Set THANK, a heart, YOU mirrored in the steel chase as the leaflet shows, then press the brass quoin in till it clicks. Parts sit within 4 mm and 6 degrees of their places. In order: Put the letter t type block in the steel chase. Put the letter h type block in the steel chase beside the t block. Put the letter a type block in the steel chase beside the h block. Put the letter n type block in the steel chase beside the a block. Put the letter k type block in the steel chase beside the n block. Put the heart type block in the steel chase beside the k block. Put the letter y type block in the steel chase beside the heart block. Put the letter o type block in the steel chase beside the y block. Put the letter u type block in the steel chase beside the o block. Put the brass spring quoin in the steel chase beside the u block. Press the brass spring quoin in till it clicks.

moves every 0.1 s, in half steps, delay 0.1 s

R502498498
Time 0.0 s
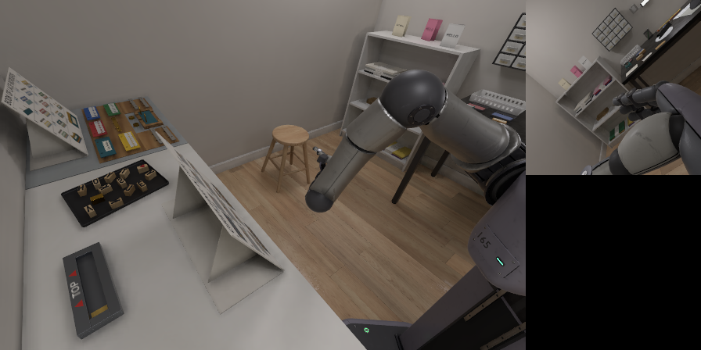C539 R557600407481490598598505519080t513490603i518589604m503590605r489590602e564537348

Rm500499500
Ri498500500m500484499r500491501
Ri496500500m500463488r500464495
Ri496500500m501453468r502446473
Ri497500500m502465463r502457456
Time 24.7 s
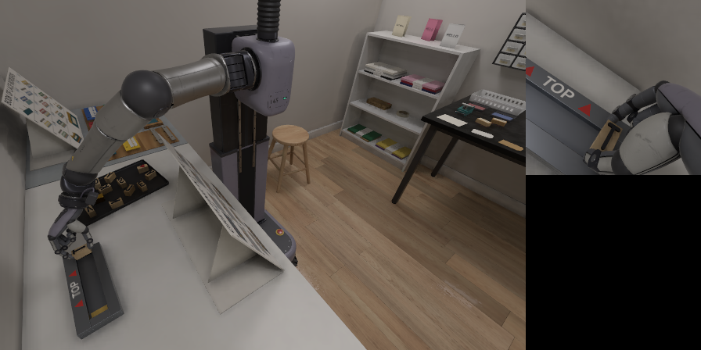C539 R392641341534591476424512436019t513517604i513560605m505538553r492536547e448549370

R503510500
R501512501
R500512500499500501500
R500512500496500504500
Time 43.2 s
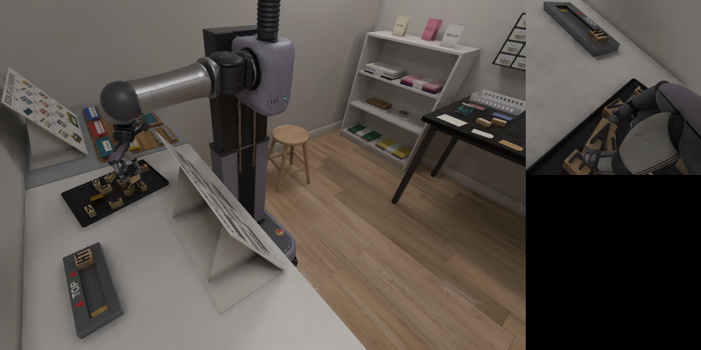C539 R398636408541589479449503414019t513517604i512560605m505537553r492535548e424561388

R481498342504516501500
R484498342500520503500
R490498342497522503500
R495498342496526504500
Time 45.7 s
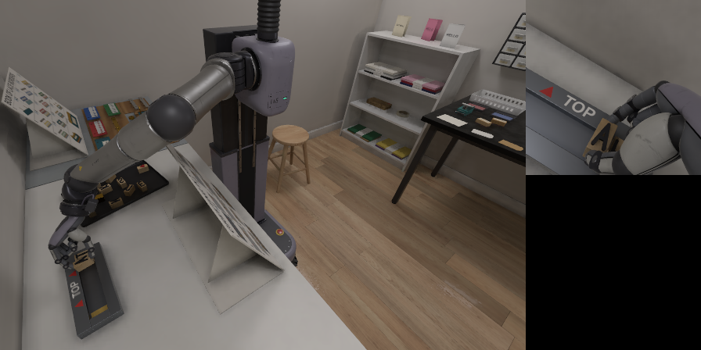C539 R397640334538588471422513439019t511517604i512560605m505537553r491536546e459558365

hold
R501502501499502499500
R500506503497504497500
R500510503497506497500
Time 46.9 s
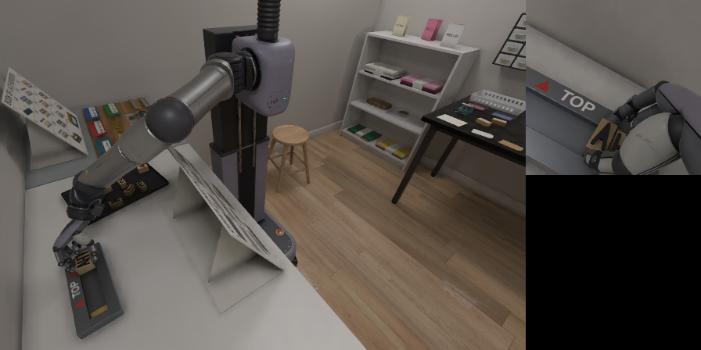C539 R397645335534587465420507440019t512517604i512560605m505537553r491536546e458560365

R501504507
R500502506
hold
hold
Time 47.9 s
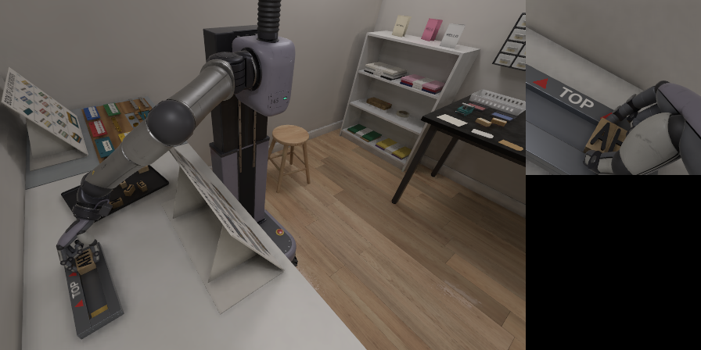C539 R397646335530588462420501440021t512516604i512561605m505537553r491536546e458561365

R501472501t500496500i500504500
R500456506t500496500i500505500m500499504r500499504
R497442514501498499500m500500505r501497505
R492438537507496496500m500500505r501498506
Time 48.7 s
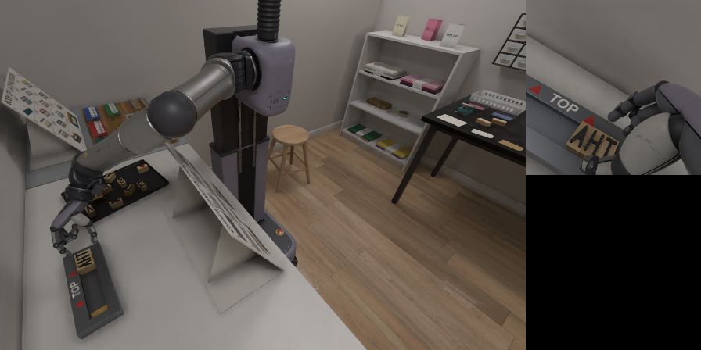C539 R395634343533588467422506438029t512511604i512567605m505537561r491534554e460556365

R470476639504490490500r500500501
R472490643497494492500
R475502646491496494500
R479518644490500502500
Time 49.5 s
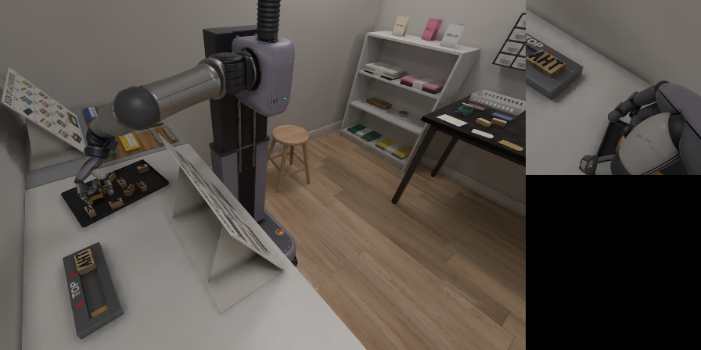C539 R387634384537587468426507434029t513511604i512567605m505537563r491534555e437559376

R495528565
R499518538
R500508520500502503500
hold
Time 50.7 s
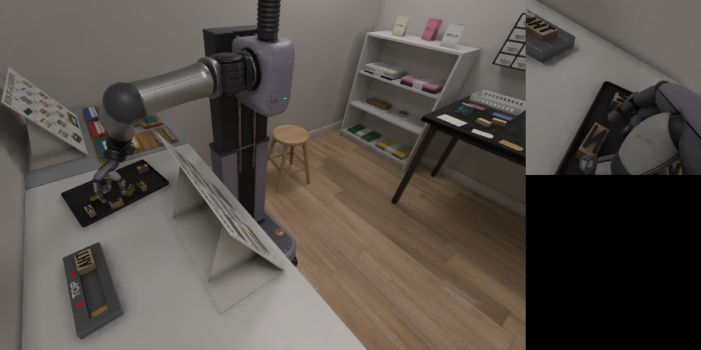C539 R388645393531588464424500435029t513511604i512567605m505537563r491534555e428560384

R504516499t500512500i500489500
R503510500t500505500i500496500m500500499
Ri500498500m500499500
Rt500502499i501495499
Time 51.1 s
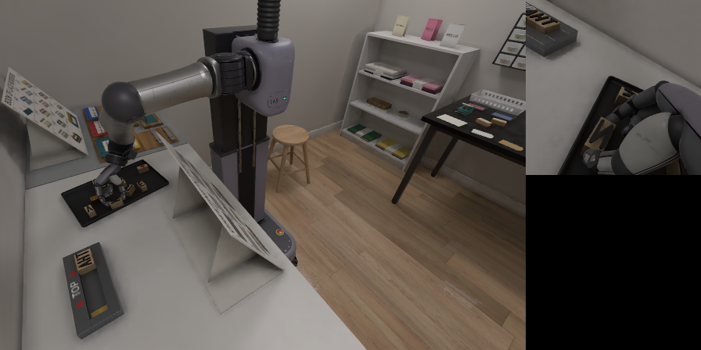C539 R388648393531588464424500435021t513516604i512563605m505537562r491534555e427560385

Rt500508499i501490498m500500498r500500498
Rt501512498i502486497m500500497
Ri501488498r500500497
Rt500513498i501487498m500500497
Rt501513498r500500498
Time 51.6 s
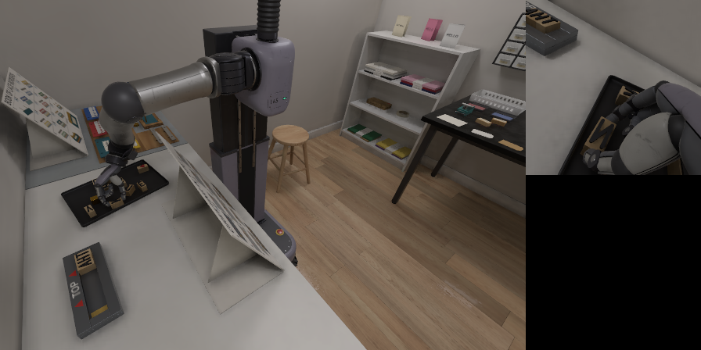C539 R388648393531588464424500435019t513517604i513561605m505536560r491534553e427560385

Rm500500497r500500498
Rm500500497r500500498
R503500497
Rm500500497r500501498
hold
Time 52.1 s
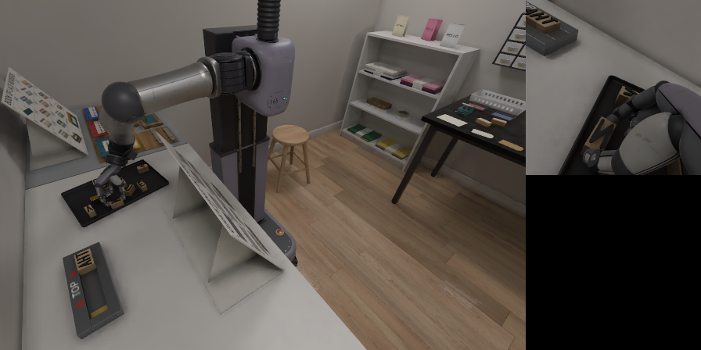C539 R388648393531588464424500435019t513517604i512560606m505536555r491534550e427560385

hold
R503484500i502488497m500501499r500501498
R503468497
R501448496499500501500
R498438487
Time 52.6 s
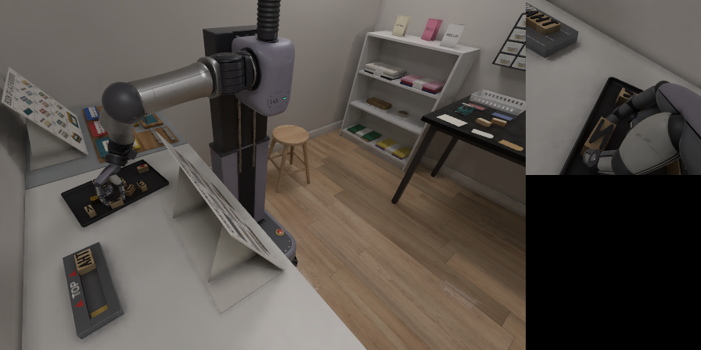C539 R389647393531588464424500435019t513517605i513560605m505537553r491536548e428560384

R493440465494504500500
R485450438490506499500
R485466407490510499500
R489480383490512502500
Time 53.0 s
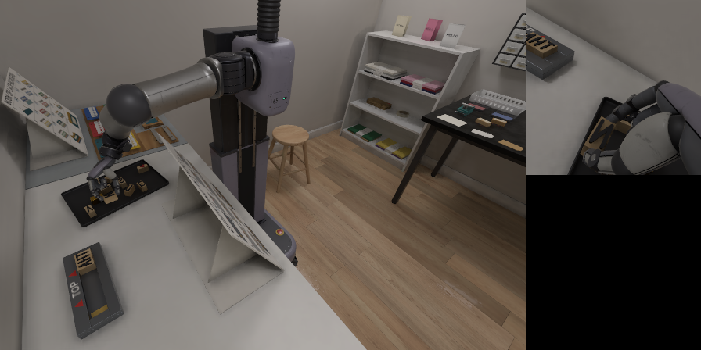C539 R387638389530588462423499436019t513517605i513560605m505537553r491536547e433559379

R503490368493514507500
R517494363497514514500
R530496361502512513500
R540496362506508508500
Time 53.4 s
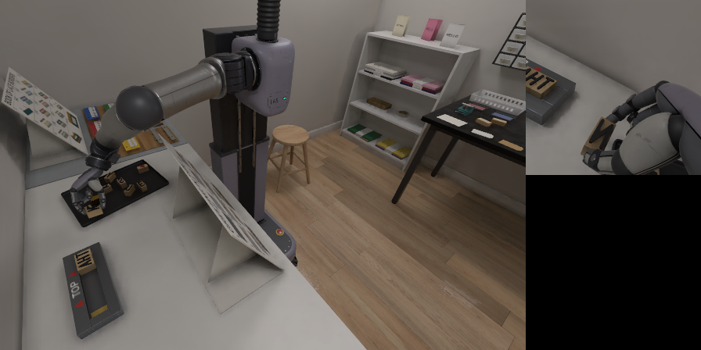C539 R386636370526587457419495441019t513517605i513560605m505537553r491536547e442557372

R547498364510502498500
R549500367513496487500
R550504375514492480500
R547508386514490477500
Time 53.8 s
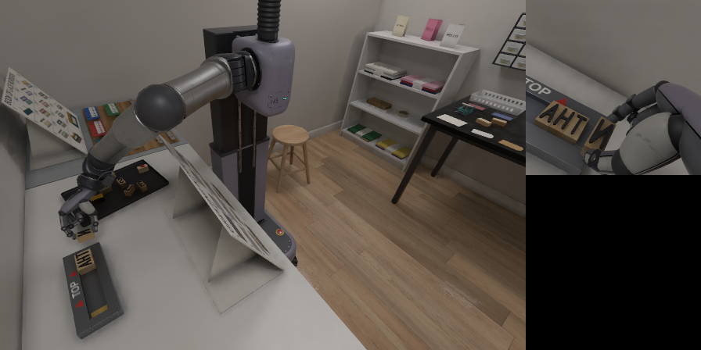C539 R392636349524589460418497443019t513517605i513560605m505537553r491536547e455554366

R541510406514492480500
R533510426511494486500
R522514455507496490500
R512518476
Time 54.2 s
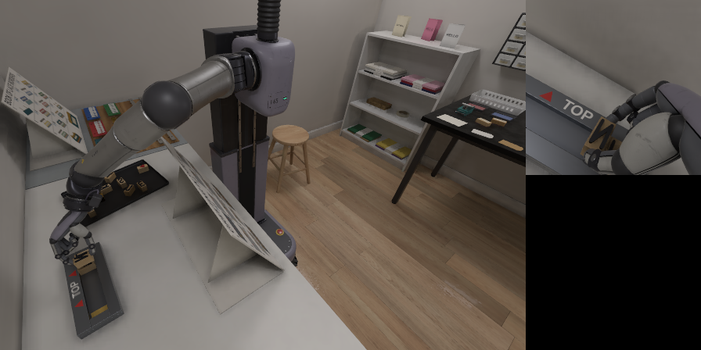C539 R399638334535588468421510440019t513517605i513560605m505537553r491536547e458552365

R506516491
hold
hold
hold
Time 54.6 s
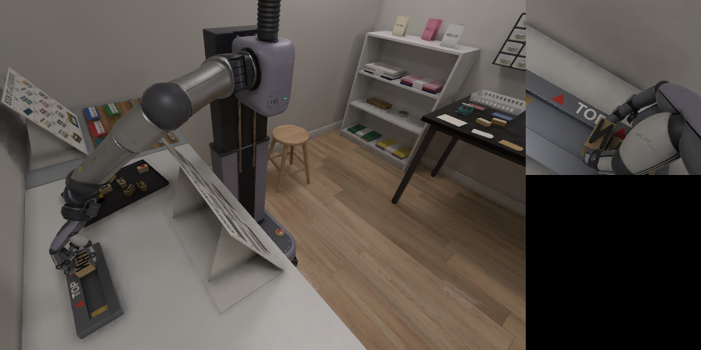C539 R400640331538587470422513439019t513517605i513560605m505537553r491536547e457553365

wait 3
R500498503
hold
hold
R500500503
R499504504
R499508504501502499500
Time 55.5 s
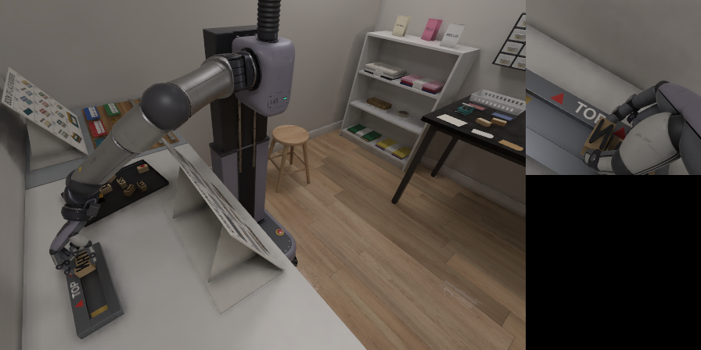C539 R400641331538587470422513439019t513517605i513560605m505537553r491536547e457553365

R499512504
R500514503500502500500
R499514501499500501500
R499512501496500507500
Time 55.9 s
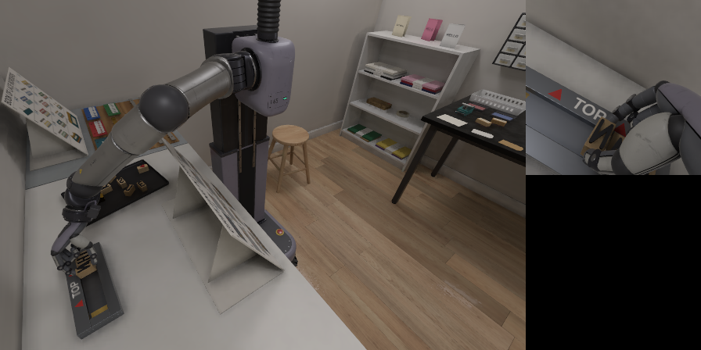C539 R400643331538587470421513440019t513517605i513560605m505537553r491536547e456554366

R501512504492500511500
R504512507489500514500
R504510510489500514500
R503506508490500513500
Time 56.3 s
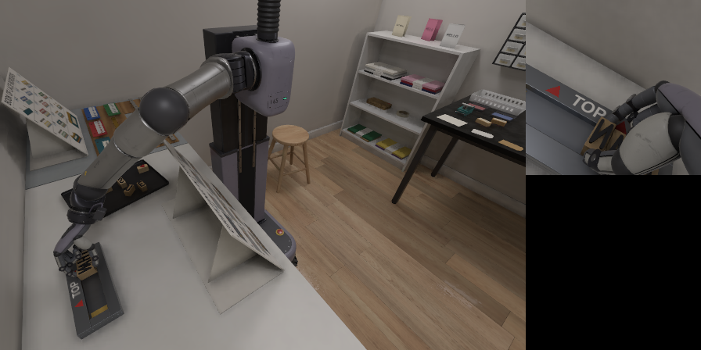C539 R399645332533588466421507439019t513517605i513560605m505537553r491536547e456555366

R501504507
hold
hold
hold
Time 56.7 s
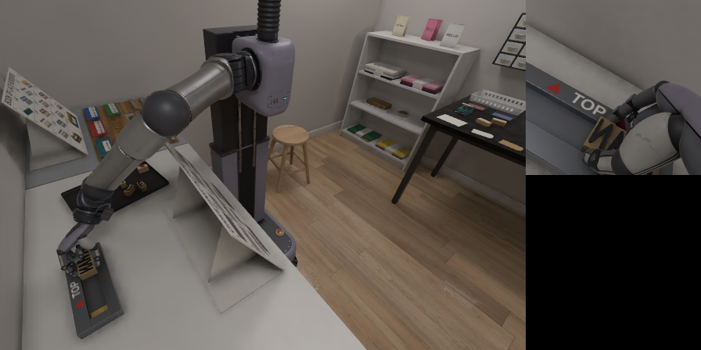C539 R399646332529588463421501439019t513517605i513560605m505537553r491536547e457556365

hold
R500500503t501511498i500490498
Rt500504499i500496499
R500498503t500499500i500501500
R500494503t500498500i500502500
R500484503t500497500i500503500
R501472501t500496500i500504500
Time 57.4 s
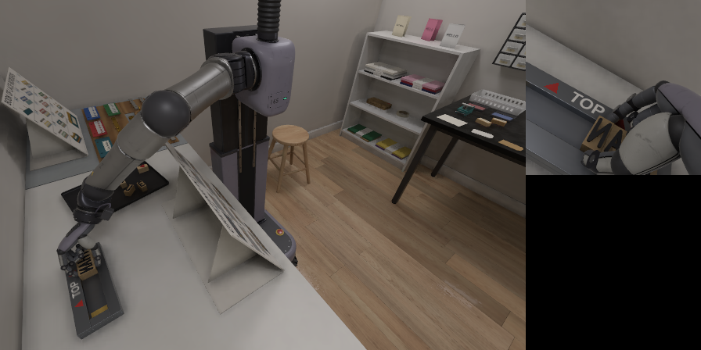C539 R399646332529588463421501439022t513515605i513562605m505537553r491536547e457556366

R501456501500502500500t500495500i500505500m500499504r500499503e523480494
R500446506500506500500t500497500m500499506r500499504
R496450516500514500500m500500507r500499505
R490464527501524499500m500500505r500499505
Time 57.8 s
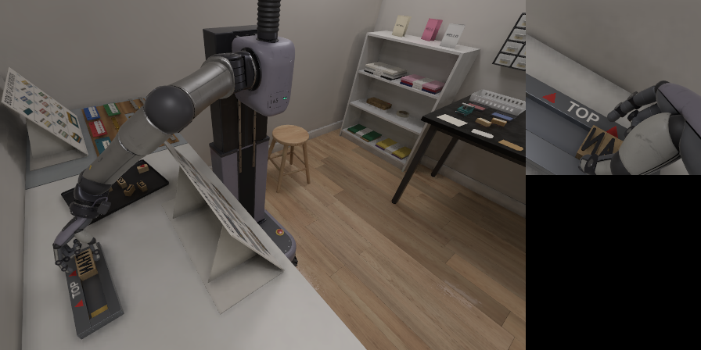C539 R399640333529588463420501440028t513511605i513567605m505536557r491535550e459554365

R483478540501536499500m500500503r500499504
R479490550504546499500m500500502
R478494557504552499500
R478498560506554497500r500500501
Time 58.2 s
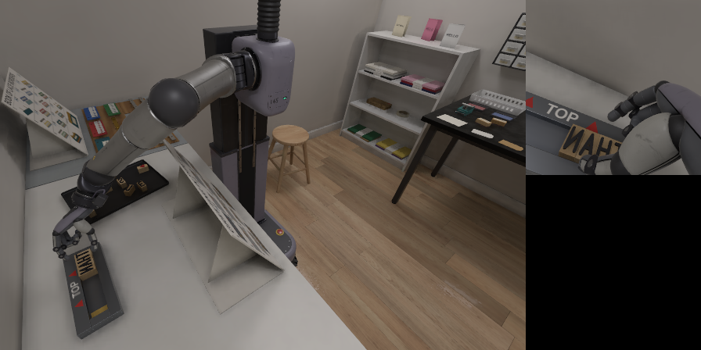C539 R396636338522589459410503456029t513510605i513568605m505536562r491534555e462550364

R478498560506556497500
R479498558506556497500
R481498557504556499500
R481498557504554499500e508488500
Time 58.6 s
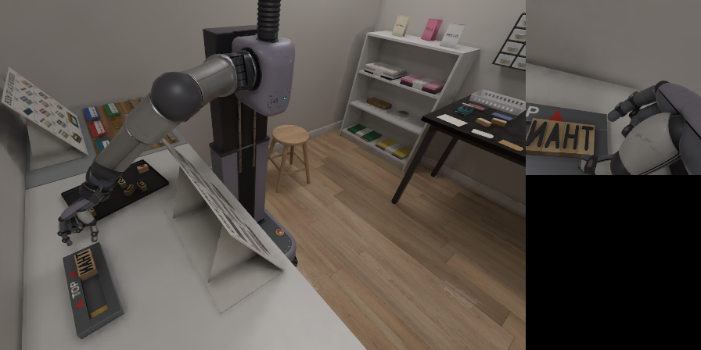C539 R392636347512589457401505484029t513510605i513568605m505536562r491534556e464547364

R481498557504554499500e504488501
R481498557503554497500e500484503
R482498555503556497500e496484504
R482498555503556497500e493484504
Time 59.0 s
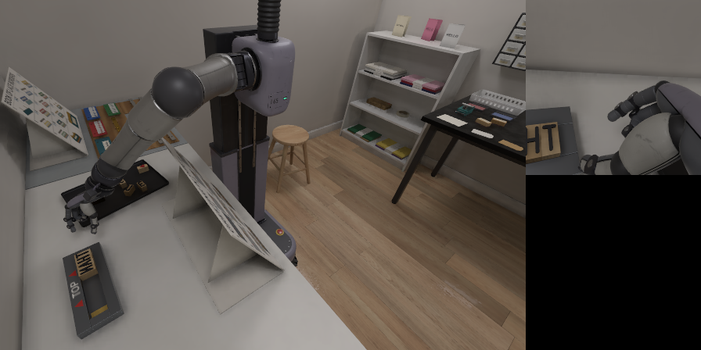C539 R389636355500590457401506512029t513510605i513568605m505536562r491534556e465545364

R482498555503556497500
R485498555503554497500
R486498554503554497500
R486498554503554497500
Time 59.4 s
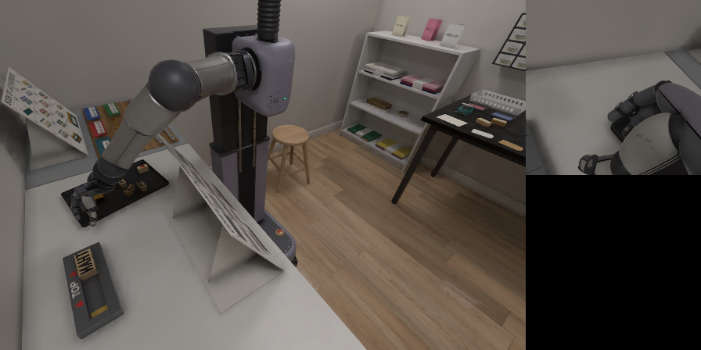C539 R386636364489591459409507540029t513510605i513568605m505536562r491534556e463542365

R486498551501556499500
R486498551501556499500
R488498550501556499500
R491500550501556499500
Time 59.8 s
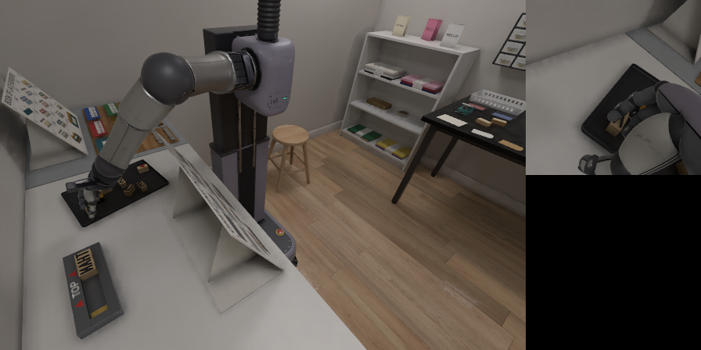C539 R383636372479591465424508565029t513510605i513568605m505536562r491534556e460540366

R489500548501554499500
R491498547501554499500
R491498547503554497500
R492498545503556497500
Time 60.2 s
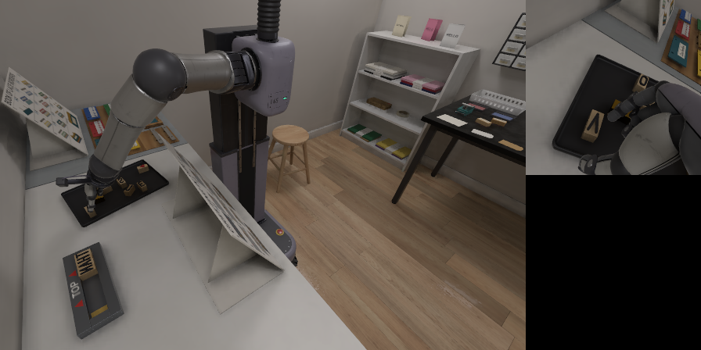C539 R381636379471592472446508584029t513510605i513568605m505536562r491534556e457539368

R492498545504556496500e458498517
R492498543504556496500
R492498543503554494500
R491498541503554494500
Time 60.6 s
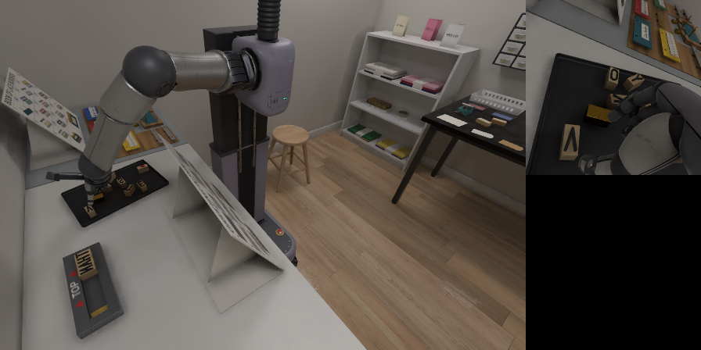C539 R379636386466593483473507596029t513510605i513568605m505536562r491534556e451538370

R492500543504554493500
R491500541504554493500
R492502540504554493500
R492502540504554493500
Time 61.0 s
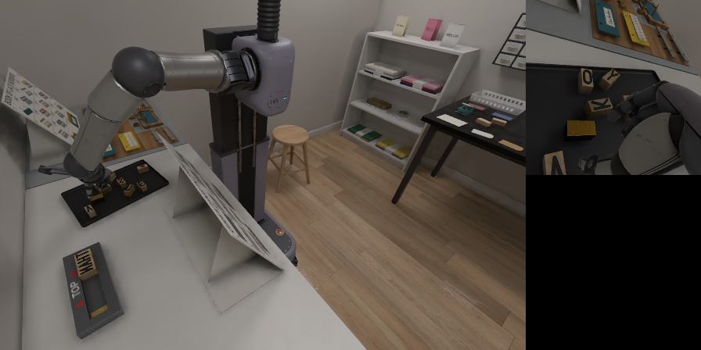C539 R377636393467594495501506600029t513510605i513568605m505536562r491534556e445539373

R493504538503554491500
R492504540503554491500
R492504540501554490500
R492504537501554490500
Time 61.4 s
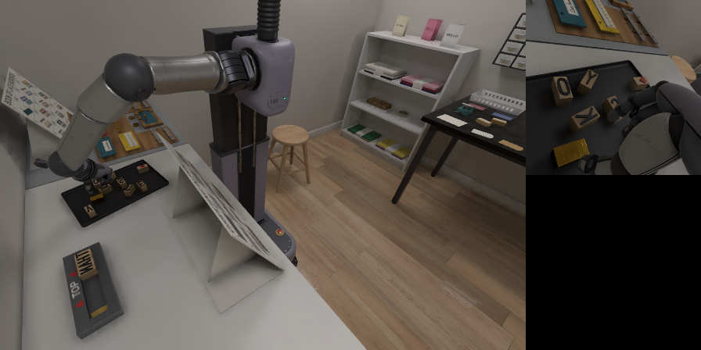C539 R376637399471595506530503595029t513510605i513568605m505536562r491534556e438543376

R493504535501550490500
R495502531500544492500
R496502527500536494500
R497500520499526496500
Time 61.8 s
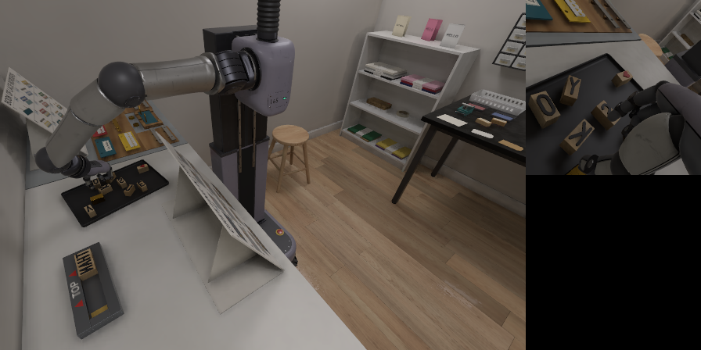C539 R375638404478597513553501585029t513510605i513568605m505536562r491534556e432548380

R499500513500516497500
hold
hold
hold
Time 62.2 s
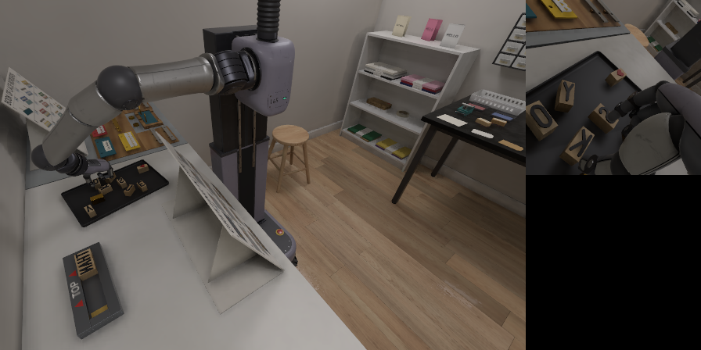C539 R374638406481597515561500579029t513510605i513568605m505536562r491534556e429551383

hold
R496516504
R490534507
R489546509
R492546506
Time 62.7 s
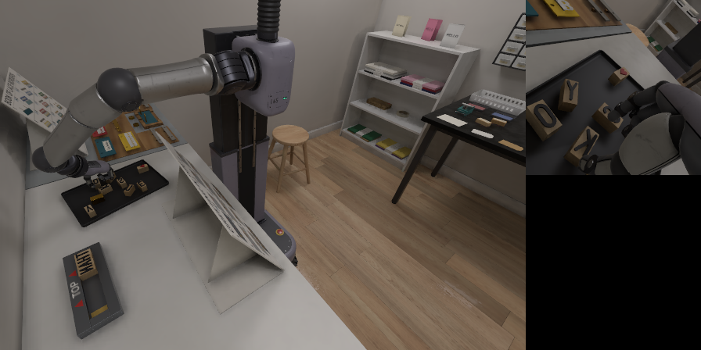C539 R374641407481597515561500579029t513510605i513568605m505536562r491534556e428553384

R496536504
R500526503t500504500i500496500
R501516501t500512500i500488500
R503510500t499505500i500496500r500500499
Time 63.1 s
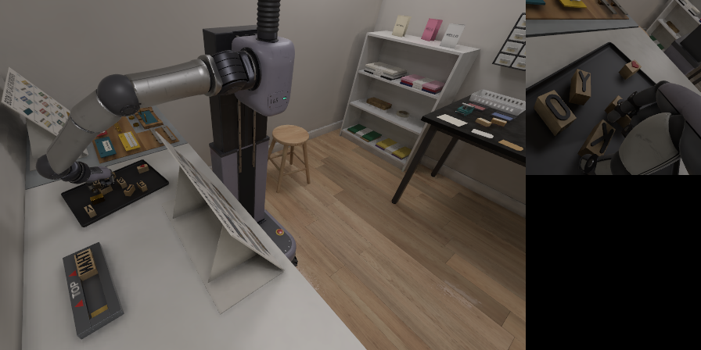C539 R372647408481597515561500579026t513512605i513566605m505536562r491534556e425557387

R503504500i500498500r500501500
Rt500502499i501495499
Rt501508498i501490498m500500498r500500498
Rt501513498i501486497m500500497
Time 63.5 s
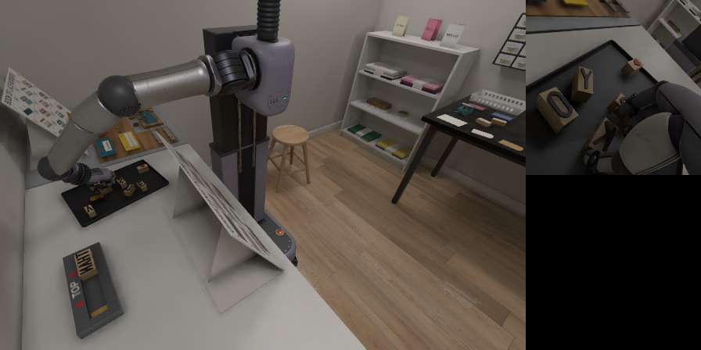C539 R372648408481597515561500579020t513516604i513561605m505536562r491534555e424558388

hold
Rt501513497m500500497r500500498
Rt501513497r500500498
Rm500500497r500500498
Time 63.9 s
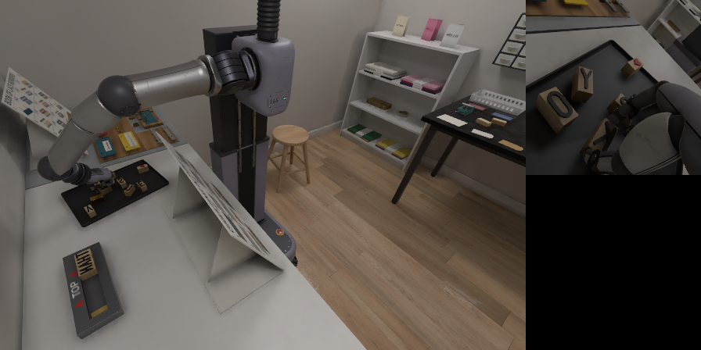C539 R372648408481597515561500579019t513517604i512560605m505537558r491534552e424558388

hold
Rm500500497r500500498
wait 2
R503482500i502487497m500501498r500501498
R504466499
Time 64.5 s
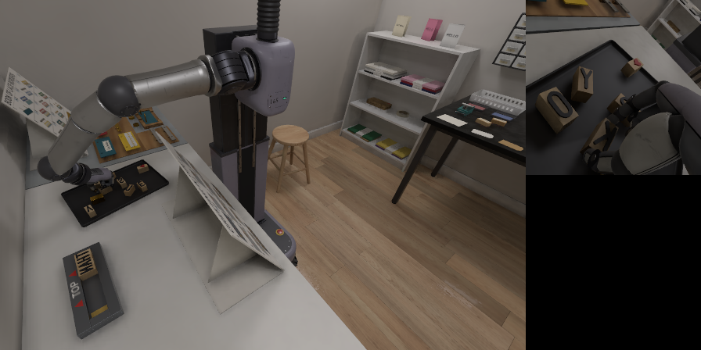C539 R372648408481597515561500579019t513517604i512560605m505537554r491534550e424558388

R503446497
R506436494501496501500
R507440484503486503500r500501499e531458471
R510450473504474504500e535456470
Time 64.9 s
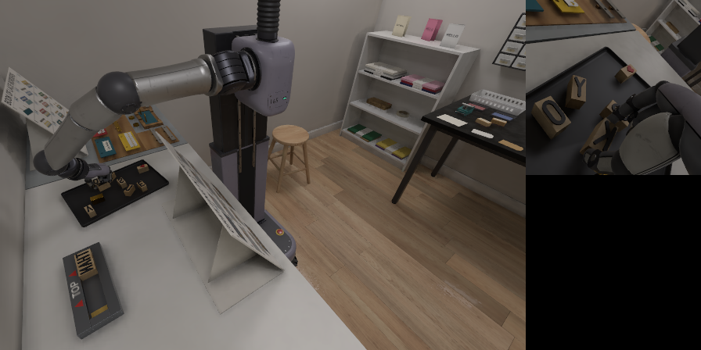C539 R373642407481597515561500579019t513517604i513560605m505538553r491535548e427554385

R512466462504464507500
R515480453504454507500
R518490447506450508500
R518496445506446508500
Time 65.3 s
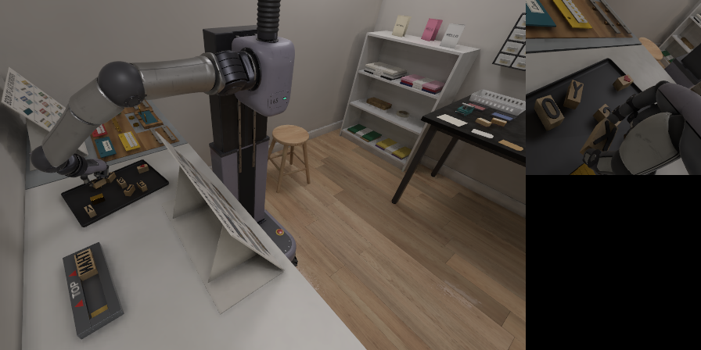C539 R374636403476596513547500588019t513517604i513560605m505538553r491536547e432548380

R519498443506446508500
R518500445503444508500
R518500445503444508500
R519500446500444508500
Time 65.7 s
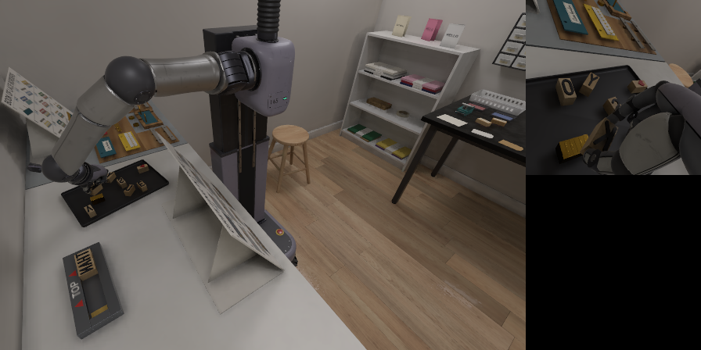C539 R376636394469595508521499598019t513517604i513560605m505538553r491536547e440544375

R519498446500446508500
R519498446499446507500e551488477
R519498446499446507500e552490478
R519498446499444507500e549492481
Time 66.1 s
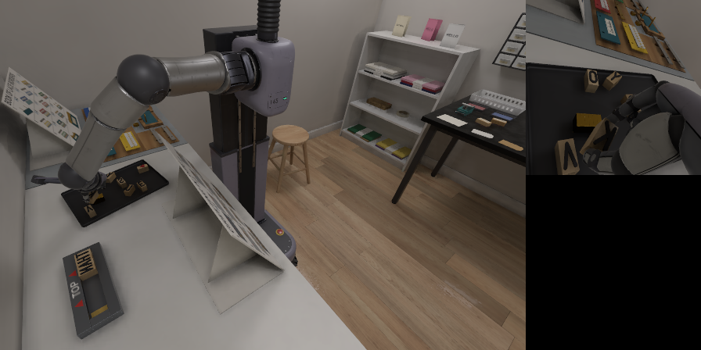C539 R378636385464593498492499600019t513517604i513560605m505538553r491536547e448542371

R521498447497444506500e552494481
R521498447497444503500
R521498447497444503500
R521500447497444503500
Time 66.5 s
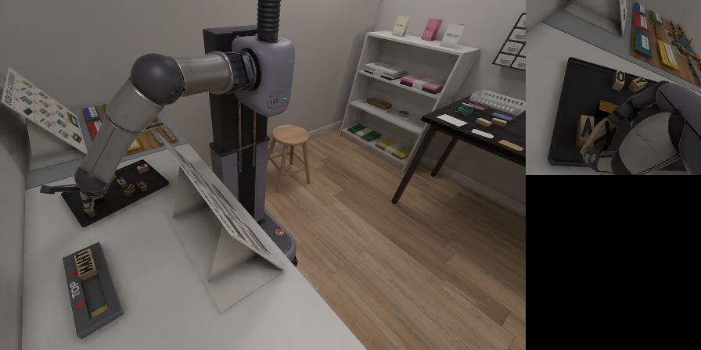C539 R380636377463592487463499593019t513517604i513560605m505538553r491536547e456541368

R521500450496444501500
R521498450497444500500
R521498450499444499500
R521498450499444499500
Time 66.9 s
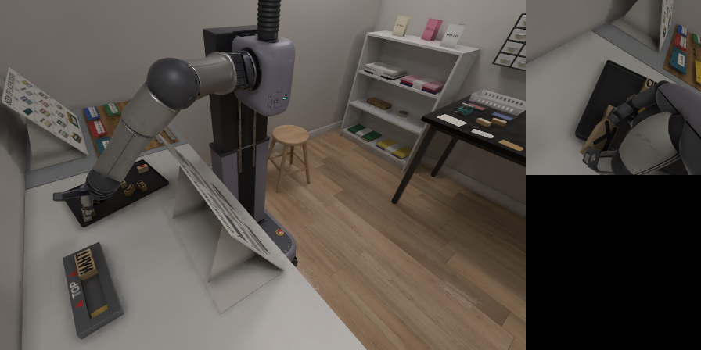C539 R383636368468591475438500578019t513517604i513560605m505538553r491536547e464542365

R521498450500444497500
R521498450499444496500
R521498450499446496500
R521498450500446494500
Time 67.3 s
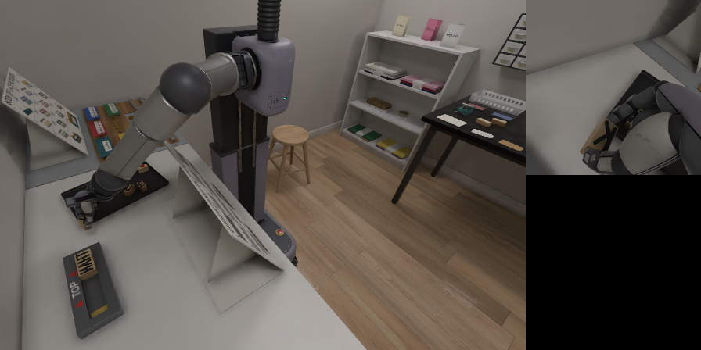C539 R387636360478592467418501557019t513517604i513560605m505538553r491536547e469543364

R524498450501444496500e518512496
R524498450503444494500e511512497
R522498452504444496500e508512497
R524498450504444496500e501508499
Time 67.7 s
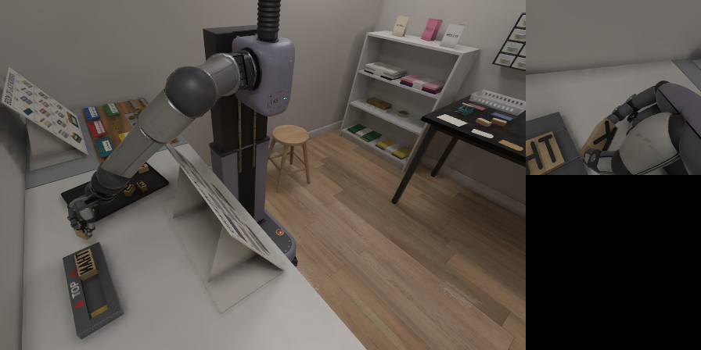C539 R390636352491592463405503531019t513517604i513560605m505538553r491536547e471545363

R524498450504444496500e499508499
R524498450507446496500e494504500
R524498450507446496500
R524500450508446497500
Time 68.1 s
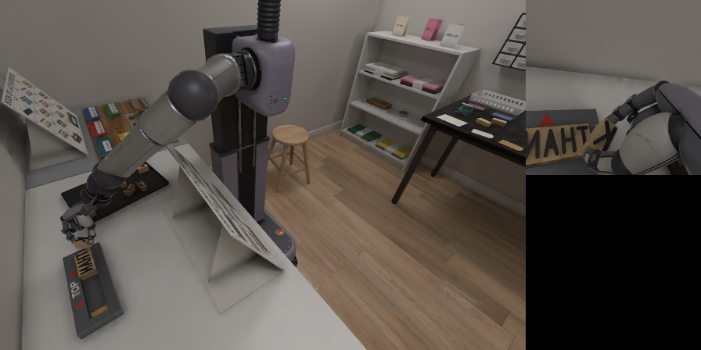C539 R394636345504593464400505502019t513517604i513560605m505538553r491536547e472546363

R524500450508444497500
R525502452510444498500
R525504452510444498500
R525504452510446498500
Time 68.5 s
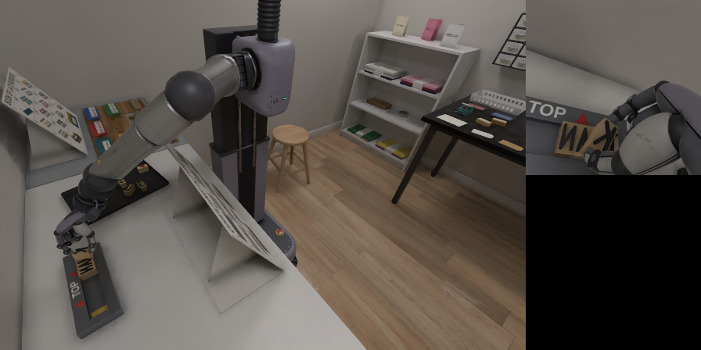C539 R398636337515595472404507474019t513517604i513560605m505538553r491536547e470546363

R524504453508448500500e486514500
R522504457508452500500e489514500
R518504464507460501500e492514500
R515504473506468500500e492514500
